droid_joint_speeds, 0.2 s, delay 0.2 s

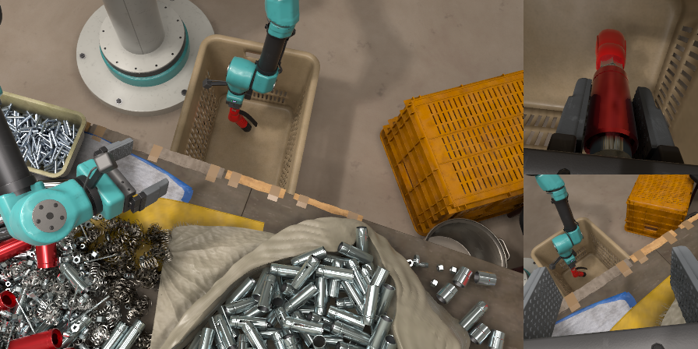R joints 10 72 39 -140 -94 -123, 810 -145 948, -22 88 -41, 96 28 8, 94. L joints 28 108 63 108 -16 -86, 432 188 235, -6 -9 -99, -77 64 -1, 33. Camera 1160 -100 1828, -27 15 -95, 43 90 2

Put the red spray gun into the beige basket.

[0.00, 0.00, 0.00, 0.00, 0.00, 0.00, 0.00, 0.00, 0.00, 0.00, 0.00, -0.01, 0.00, 0.43]
